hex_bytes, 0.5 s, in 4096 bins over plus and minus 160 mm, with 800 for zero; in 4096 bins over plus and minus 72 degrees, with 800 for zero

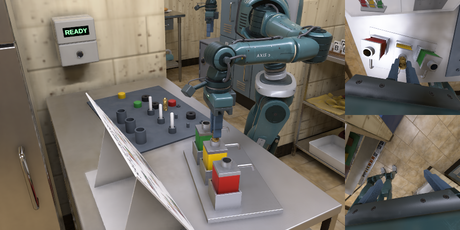R 208 387 1826, 0 100 0, 25 0 97, 110. L 108 423 741, 0 100 0, -16 0 99, 19. Base. Camera 1475, -1 45 89, 100 2 0

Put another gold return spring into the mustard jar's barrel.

8008008008008008000007F3805898800800800DBC800800800
